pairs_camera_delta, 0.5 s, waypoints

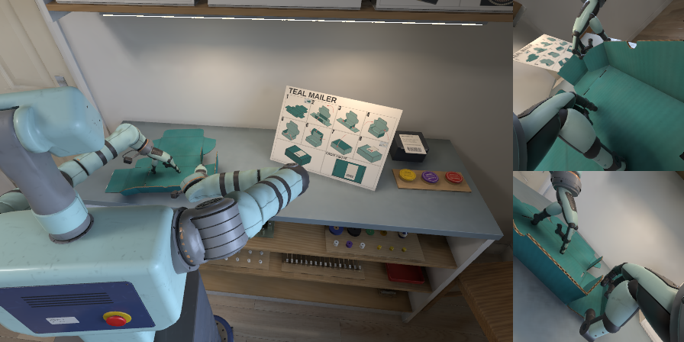R -196 39 1061, 0 44 90, -4 -90 44, 29, tips 13 11 91, 13 68 91, 5 37 62. L -354 2 1148, 2 71 71, -100 4 -1, 60, tips 13 11 102, 13 -87 104, 5 -37 63. Base. Camera 820, -1 -71 -71

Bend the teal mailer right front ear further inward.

R: position x=-39 y=+0 z=+0 rotation rx=-14.6 ry=+0.4 rz=-0.1 grip=-10 thumb thumb_x=+0 thumb_y=+5 thumb_z=+0 index index_x=+1 index_y=-9 index_z=+0 middle middle_x=+0 middle_y=-1 middle_z=+0 | L: position x=-2 y=+8 z=+8 rotation rx=-0.3 ry=-0.3 rz=+0.1 grip=-19 thumb thumb_x=+3 thumb_y=-5 thumb_z=+0 index index_x=+0 index_y=+13 index_z=+3 middle middle_x=+0 middle_y=+1 middle_z=+0 | base forward=+0 left=+0 turn_left=+0.0
